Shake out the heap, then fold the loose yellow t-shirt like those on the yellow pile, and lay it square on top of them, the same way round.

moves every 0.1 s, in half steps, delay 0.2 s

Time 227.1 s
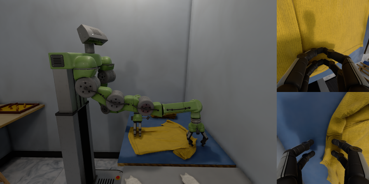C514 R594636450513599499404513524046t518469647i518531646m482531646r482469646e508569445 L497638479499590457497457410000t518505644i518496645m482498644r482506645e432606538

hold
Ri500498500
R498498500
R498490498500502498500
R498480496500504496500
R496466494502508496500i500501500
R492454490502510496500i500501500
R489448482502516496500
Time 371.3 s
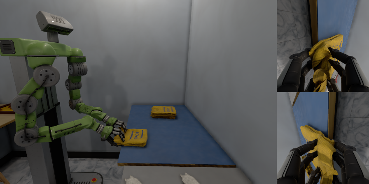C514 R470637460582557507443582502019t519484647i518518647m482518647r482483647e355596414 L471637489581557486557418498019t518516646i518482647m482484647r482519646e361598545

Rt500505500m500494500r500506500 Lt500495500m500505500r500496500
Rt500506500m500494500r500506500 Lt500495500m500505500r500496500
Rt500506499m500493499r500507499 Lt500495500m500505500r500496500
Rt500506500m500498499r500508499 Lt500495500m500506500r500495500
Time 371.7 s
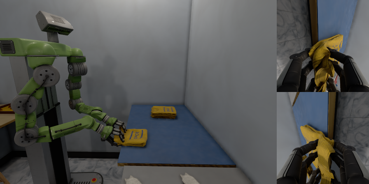C514 R470637460582557507443582502014t519488647i518518647m482514647r482488648e355596414 L471637489581557486557418498014t518511647i518481647m482489647r482515646e361598545

Rt500506499r500509498 Lt500495500m500506500r500495500
Rt500506499r500504498 Lt500494500m500507499r500494500
Rt500507499 Lt500494499m500508499r500493499
Rt500508496i500488496m500486495r500514494 Lt500494499m500504499r500491499
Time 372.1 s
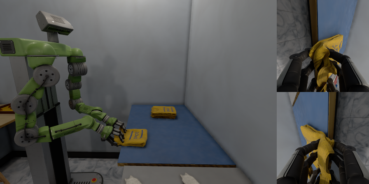C514 R470637460582557507443582502010t519493648i518519647m482515648r482491648e355596414 L472637489581557486557418498010t518506647i518480647m482491648r482514648e361598545

Rt500509495i500485495m500484494r500516493 Lt500495498i500504499m500508497r500492497
Rm500484494 Lt500483491i500523491m500526486r500475487
Rt500507497i500489497m500487496r500512496 Lt500473482i500538480m500541472r500461474
Rr500512495 Lt500469478i500542474m500546465r500455467
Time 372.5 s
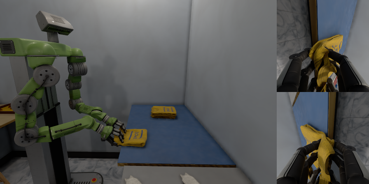C514 R470637460582557507443582502007t519495647i518518647m482514648r482492647e355596414 L471637489581557486557418497007t518504648i518481647m482491649r482512648e361598545

Rm500487495 Lt500473482i500536480m500540472r500461474
Lt500477487i500530486m500535478r500466480
Lt500481490i500524490m500530484r500472485
Lt500486493i500518494m500524488r500478489
Lt500490495i500511496m500517492r500484493
Lt500492496i500508498m500514494r500487495
hold
Lt500491496i500509497m500515494r500486494
Lt500490496i500511497m500516493r500484494
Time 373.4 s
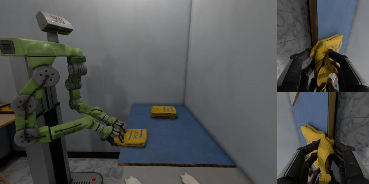C514 R470637460582557507443582502007t519494647i518517647m482514648r482492648e355596414 L471637489581557486557418497005t519504647i518482646m482492648r482512648e361598546

Lt500489495i500512496m500518492r500483493
Lt500490495i500511496m500517492r500484493
Lt500491496i500509497m500515494r500487494
Li500510497m500515493r500486494
Li500509497m500515494
hold
hold
Li500510497m500516493r500485494
Lt500489495i500512496m500517492r500483493
Lt500491496i500510497m500515493r500485494
Li500509497m500514494r500486494
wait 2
R502494500 L502496500500500502500t500490496i500510497m500516493r500485494
R502488500 L502488500t500489495i500512496m500517492r500483493
R504478500500498502500 L504478500500500502500t500490496i500511497m500516493r500485494
R506468500 L506470498500498502500t500492496i500509497m500515494r500486494
R506462500500500502500t500508496i500489496m500486495r500514494 L506464498500498502500t500491496i500510497m500516493r500485494
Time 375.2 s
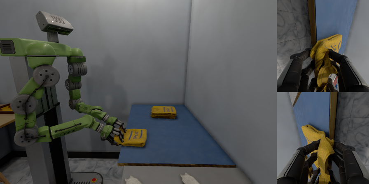C514 R471634460582557507442582502006t519495647i518517647m482514648r482492648e355596414 L472634489581558486558419497005t519503648i518483646m482492648r482512648e361598545

R508458500502500504500t500509496i500488496m500485494r500515494 L508458498500500504500t500490495i500511496m500517492r500483493
R512456498502500506500t500510495i500486495m500483493r500517493 L510458500500500506500t500489494i500513495m500519491r500482492
R512456498500500506500t500511495i500485495m500482493r500518492 L514456500500500506500t500488494i500514495m500520491r500481492
R514458500500500506500t500512494i500484494m500481492r500519491 L516458501500500506500i500515495m500521490r500480491
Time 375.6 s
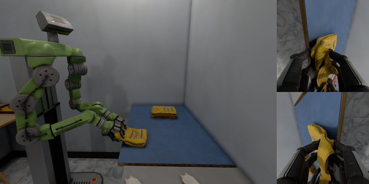C514 R473626460580560508440580503006t519495647i518517647m482514648r482492648e356596417 L473626488579560487560420498004t519503647i518483646m482492648r482512648e363598543

R518460501500500506500i500483493m500479491r500520490 L518458499500500506500t500487493i500516494m500522489r500478490
R520460499500500506500t500513493i500481492m500478490r500521489 L520460499500500506500t500486492i500518493m500524488r500477489
R520460499500500508500t500514492i500480491m500477489r500522488 L520460499500500506500t500485492i500519492m500525487r500476488
R522460499500500508500t500515492i500479491m500475488r500523487 L520460499502500506500t500484491i500520492m500526486r500475487
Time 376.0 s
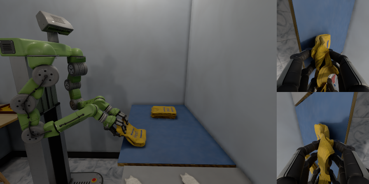C514 R476618460577563508437577502005t519495647i518517647m482514648r482493648e361597421 L477618488576564486564423498004t519503647i518483646m482492648r482512648e368597538

R522460499500500506500i500478490m500474487r500524487 L522462499502500508500t500483491i500521491m500527485r500473486
R524462499500500508500t500516492i500477490m500473487r500525486 L526462499500498508500t500482490i500523490m500529484
R526464497500502508500t500517491i500475489m500472486r500526485 L528464499500498508500i500524490m500530483r500471485
R530466497502502508500t500518490i500474488m500471485r500528484 L530466499500500508500t500481489i500525489m500531482r500470484
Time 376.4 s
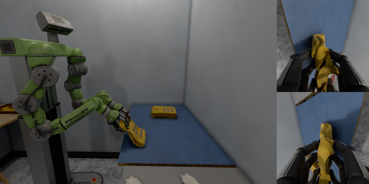C514 R481610460573567508432573502005t519496646i518516646m482514648r482493647e370597426 L482610488572568487568427498004t519503647i518483646m482492648r482512648e375596533

R530468499502500508500t500519490i500473487m500469484r500529483 L530468499500500508500t500480488i500526488m500532481r500469483
R532468499500500508500t500519489i500472486m500468483r500530482 L530468499500500508500t500479488i500527487m500533480r500468482
R532470497500500508500t500520488i500471485m500467482r500531481 L530470499502500508500t500478487i500528486m500534479r500467481
R530470499500500508500t500521488i500470484m500466481r500532480 L532468499502500508500i500530486m500535478r500466480
